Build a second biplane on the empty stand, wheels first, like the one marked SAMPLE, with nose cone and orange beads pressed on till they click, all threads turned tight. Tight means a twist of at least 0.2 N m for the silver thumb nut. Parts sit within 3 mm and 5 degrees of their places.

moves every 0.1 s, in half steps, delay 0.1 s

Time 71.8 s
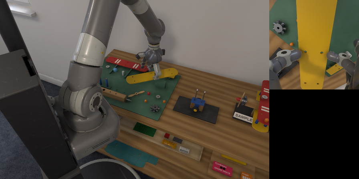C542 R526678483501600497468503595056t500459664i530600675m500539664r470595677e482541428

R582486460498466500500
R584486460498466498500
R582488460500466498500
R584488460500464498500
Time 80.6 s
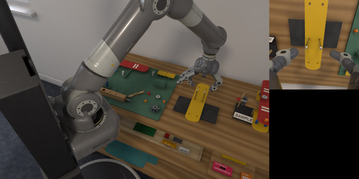C542 R586672448502600498410503544074t500451671i530620661m500548673r470621660e513549408

Rt500469500i500478511
hold
Rt500493498i500495502m500506499
hold
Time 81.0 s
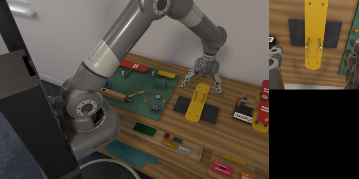C542 R586672448502600498410503544152t500410677i530591677m500589679r470592678e513549408

R498500500t500502499i500495500m500497499r500495500
R494502502500502500500t500511500i500487501m500488500r500487500
R486502503500506500500i500488500
R476504505502510500500t500510499i500489499m500490499r500489499
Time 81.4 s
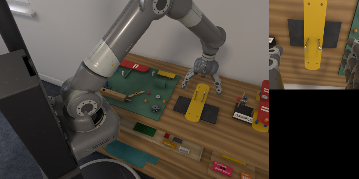C542 R585673448502600498410503544150t500412677i530585678m500585679r470585679e512548408

R464506508502512500500t500508499i500490499m500490499r500489499
R453506510500516502500t500507500i500489500m500490500r500489500
R447508511500520502500t500506500i500487500m500488500r500488500
R445510511500520502500t500507500i500487500m500488500r500487500
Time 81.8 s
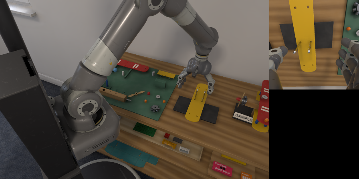C542 R576674450502600499416502555123t500424676i530569678m500570678r470569678e509546409

R445508511500520502500t500508500i500488500m500489500r500488500
R447508511500520500500t500509499i500487500m500488500r500488500
R447508511502520500500t500509499i500487500m500488500r500487500
R445510511502518502500t500510500i500488500m500488500r500488500
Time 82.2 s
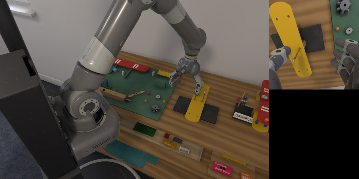C542 R565676453501600499425502566104t500431676i530556678m500558678r470556678e503542411

R445510511500518502500t500510500i500488500m500488500r500488500
R445510511500520502500t500511500i500488500m500488500r500488500
R445508511502520502500t500511500i500488500m500488500r500488500
R445508511502520502500t500511500i500495500m500489500r500495500
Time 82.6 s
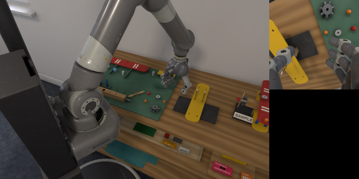C542 R552679456500600500438500578076t500443676i530540678m500542678r470541678e497540412

R447508511500520500500t500512500i500495500m500495500r500495500
R445510511500520500500t500512500i500498500m500496500
R445510511502520502500t500512500
R445508511502518502500t500501500r500499500
